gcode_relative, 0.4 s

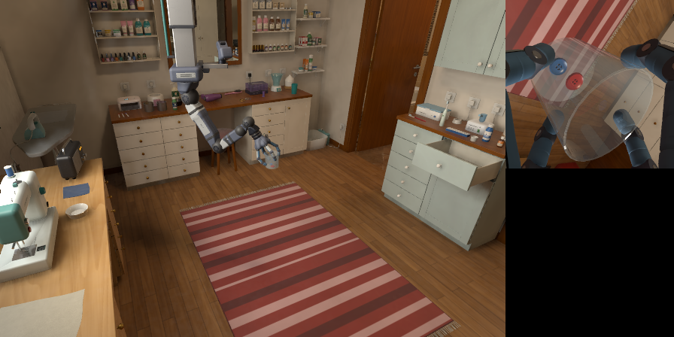R 469 -231 230, 53 -26 -81, 20 -89 42, 82, tips 0 -51 146, 47 0 146, 0 47 146, -50 -1 146. Base. Camera 231 -1844 1036, 7 88 -47, 100 -8 0

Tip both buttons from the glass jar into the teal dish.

G91 G1 X0.0 Y0.0 Z0.0 A0.0 B0.0 C0.0 S68.1
M100 (base) -6.3 3.2 -0.2
